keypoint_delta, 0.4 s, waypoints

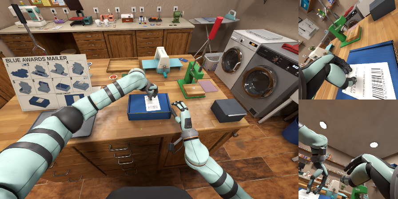R 107 388 330, -39 27 88, 21 -91 37, 15, tips 13 26 104, 18 53 105, 3 53 105. L 19 464 469, 0 100 0, -63 0 -77, 18, tips 14 -25 103, 18 -54 103, 4 -57 103. Base. Head -1 41. Camera 541, 0 72 70, 100 0 0

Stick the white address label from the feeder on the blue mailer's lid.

R499500499502497502500505498t501500500i500500500m500500500 L499505501492500491507501509t499505501i500493502m500496501 B500500500
